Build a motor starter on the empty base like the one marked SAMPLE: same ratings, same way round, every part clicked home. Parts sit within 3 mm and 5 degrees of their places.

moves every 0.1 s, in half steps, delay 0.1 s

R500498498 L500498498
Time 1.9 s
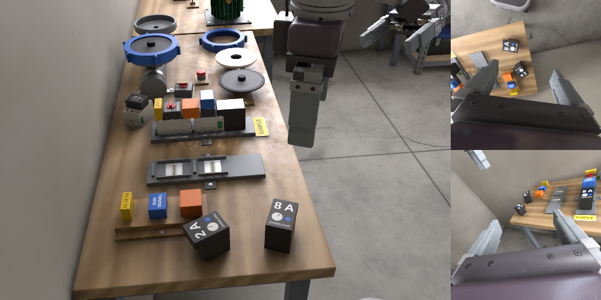C539 R574590442424524440444523580094e620508469 L520572354501600500467500405094e560461341

L500498498 B501498505
B503493517
B506485533
B509478548
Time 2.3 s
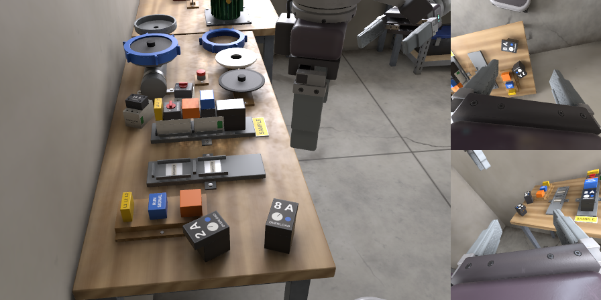C539 R571590442426524437441522577094e615508472 L521572351500600500472500404094e562461342

B512473561
B514471569
R500500502 B515470571
B514470569
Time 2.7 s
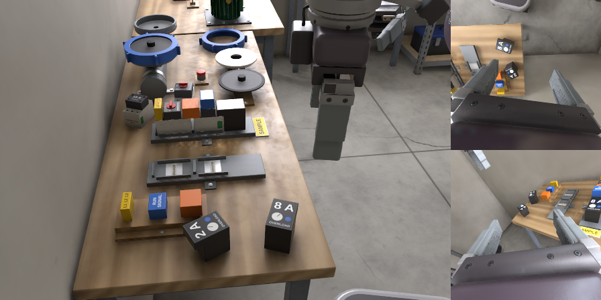C539 R557590445440524424427523565094e594508482 L525572346500600500491500400094e567460344

B513473562
B510478552
B507484538
B504491521
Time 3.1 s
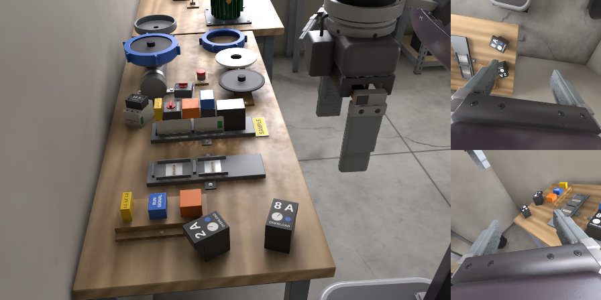C539 R544590445453524415418523552094e576508487 L528572342501600500506500400094e570461346

hold
hold
hold
hold
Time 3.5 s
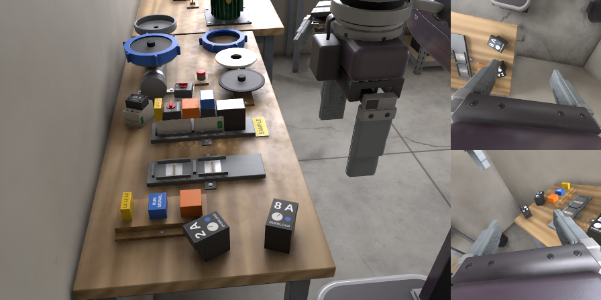C539 R544590444453524415417522551094e574508487 L529572341501600500507500400094e570460346

hold
hold
hold
L502500498
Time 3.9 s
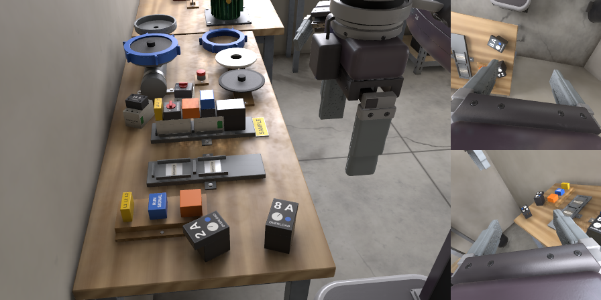C539 R544590444453524415417523552094e574508487 L528572342501600500507500400094e570461346

hold
hold
R488504506502504498500
R471510513506510494500
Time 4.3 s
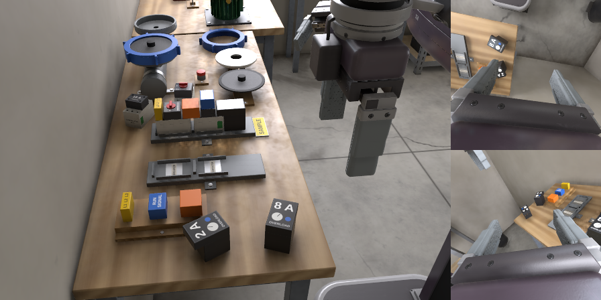C539 R543590445453524415418523553094e574508487 L528572342501600500507500400094e570461346

R451518522510518490500
R437526531513526487500
R424530537517530487500
R420530539517530485500
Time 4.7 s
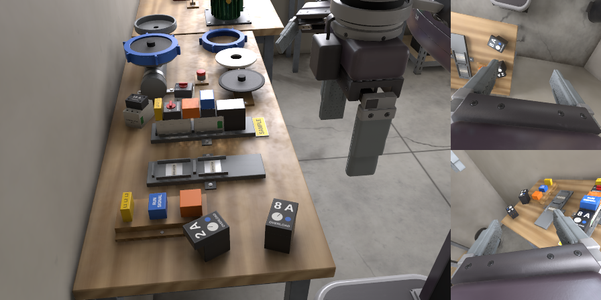C539 R530596451443536426430524567094e570507485 L528572342501600500507500400094e570461346

R420530541517532485500
R420532541519532485471
R420532543519532485500
R420530543519532485500
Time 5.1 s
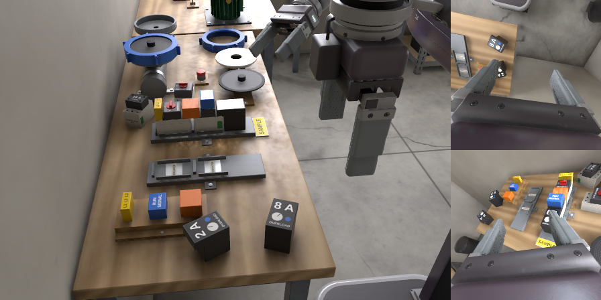C539 R513603459434551445448522583065e563506480 L528572342501600500507500400094e570461346

R422530543519534485500
R424530543519534483500
R424530543517532483500
R424530543517532485500
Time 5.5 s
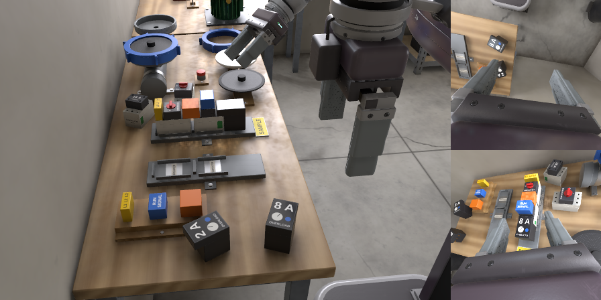C539 R497610468431565467471516594065e556507474 L528572342501600500507500400094e570461346

R424530543519532485500
R424528543519532485500
R430526541517530485500
R438524538515528487500
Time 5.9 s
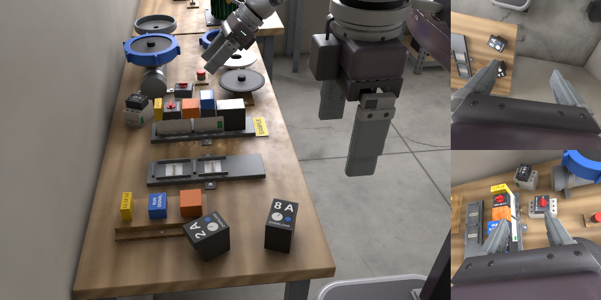C539 R481617477434575490493507599065e548512469 L528572342501600500507500400094e570461346

R453518528512522488500
R469510517508516492500
R486502509
hold
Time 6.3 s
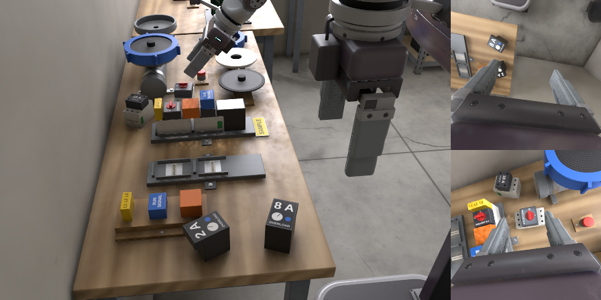C539 R474620482439579502504501600065e543515466 L528572342501600500507500400094e570460346

R502496500502500500500
hold
hold
hold
hold
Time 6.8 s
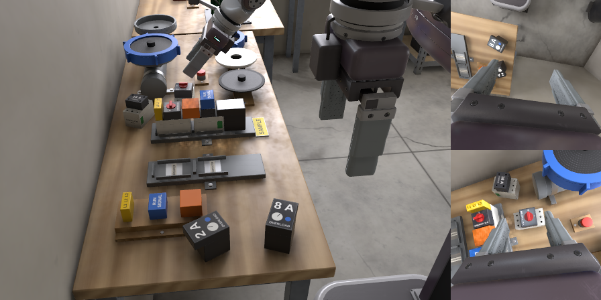C539 R474620482439579502504500600065e544515466 L528572342501600500507500400094e570460346

hold
R504496500
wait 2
R502498498
hold
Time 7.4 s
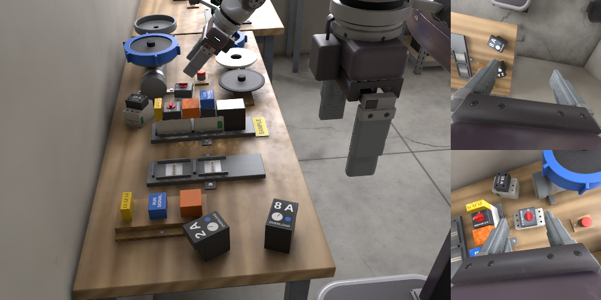C539 R474620482439579502504500600065e544515466 L528572342501600500507500400094e570460346

R498504498
R490512500
R480524501
R470540501
R472546501
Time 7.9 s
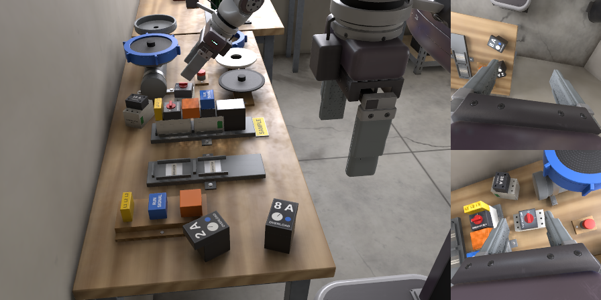C539 R471624482439579502504500600065e540521467 L528572342501600500507500400094e570460346

R482546501
R494538502
R500528500
R502516500
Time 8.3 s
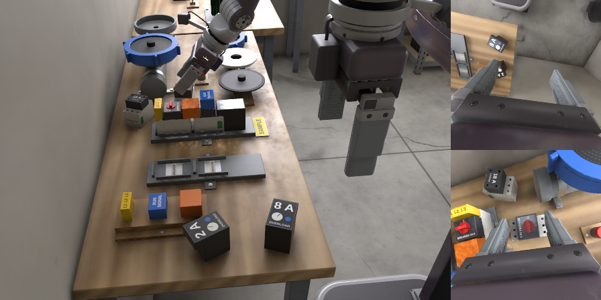C539 R467633482439579502504500600065e538530467 L528572342501600500507500400094e570460346

hold
hold
hold
R502498498500500500460
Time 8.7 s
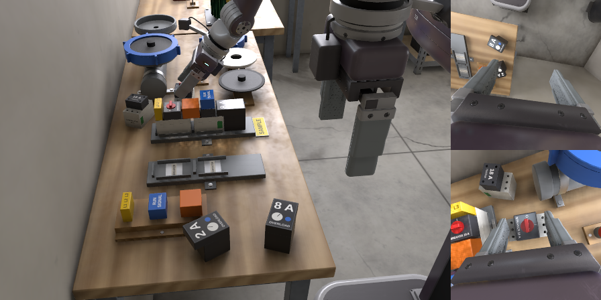C539 R467635482439579502504500600065e538531467 L528572342501600500507500400094e570460346

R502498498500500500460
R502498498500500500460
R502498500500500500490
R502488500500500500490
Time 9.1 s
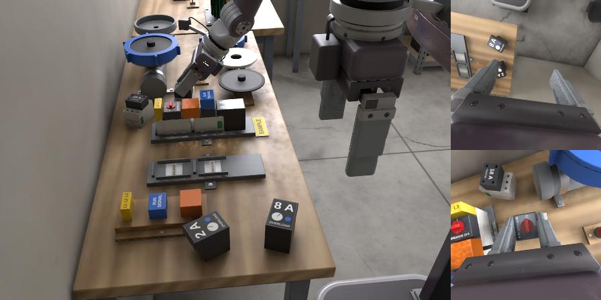C539 R467635482439579502504500600039e538531467 L528572342501600500507500400094e570460346

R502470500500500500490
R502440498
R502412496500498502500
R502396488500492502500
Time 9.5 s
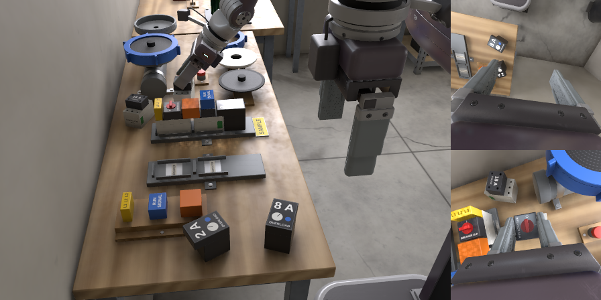C539 R467624482438579502504500600040e539521466 L528572342501600500507500400094e570460346

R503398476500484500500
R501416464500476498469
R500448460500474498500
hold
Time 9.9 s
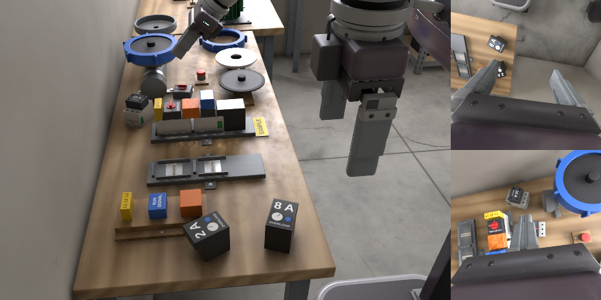C539 R466607477439579494490499600000e540505466 L528572342501600500507500400094e570461346

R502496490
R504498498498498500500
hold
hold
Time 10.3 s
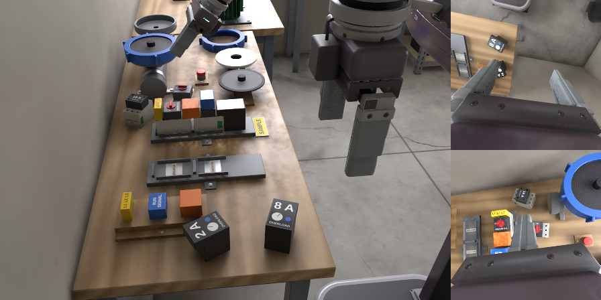C539 R467607476439579492487500599000e539504466 L528572342501600500507500400094e570460346

hold
R506508500500504500540
R510518504500510498540
R516532507500516496540
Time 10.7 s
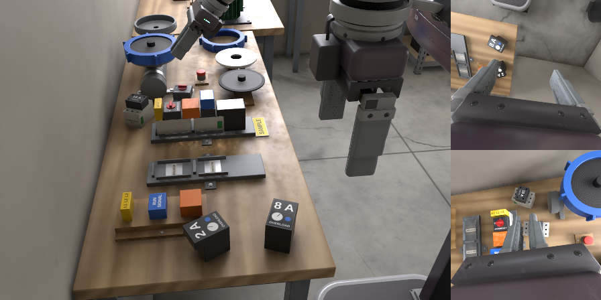C539 R467609476439579494490500600040e539506466 L528572342501600500507500400094e570460346

R520540511500520496525
R524546511500524496500
R524542511500522496500
R520532509500516496500
